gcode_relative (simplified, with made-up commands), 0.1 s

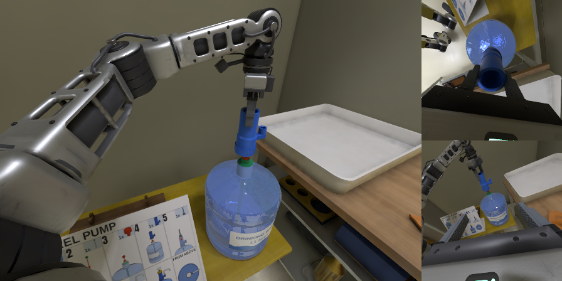R 322 -217 1153, 52 79 -33, 81 -58 -11, 110. L 530 205 1072, 0 1 -100, 93 38 0, 52. Base. Head 34 32. Camera 114 50 1266, 70 48 -53, 57 -82 0

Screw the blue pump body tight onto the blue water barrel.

T2 G91 G1 X0.3 Y-0.5 Z-0.1 A0.0 B0.0 C0.0 S47.4
